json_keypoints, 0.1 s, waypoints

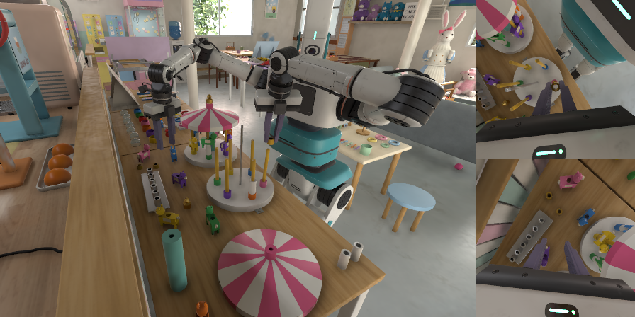R 540 -245 142, 2 -6 -100, -95 -32 0, 47. L 291 64 220, -14 -23 -96, -85 52 0, 20. Base. Camera 826 596 549, -53 -70 -48, -81 59 2
{"right": {"points": [537.4, -238.5, 261.6, 571.0, -234.5, 141.7, 508.1, -256.1, 141.8]}, "left": {"points": [308.4, 91.5, 335.5, 274.0, 74.2, 220.1, 308.4, 53.1, 220.0]}, "base": [0.0, 0.0, 0.000]}

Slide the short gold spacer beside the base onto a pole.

{"right": {"points": [565.4, -322.5, 198.1, 598.0, -315.0, 78.2, 533.5, -330.9, 78.1]}, "left": {"points": [308.6, 85.7, 322.8, 283.3, 62.8, 207.3, 300.5, 52.4, 207.4]}, "base": [-0.4, 0.1, 0.000]}
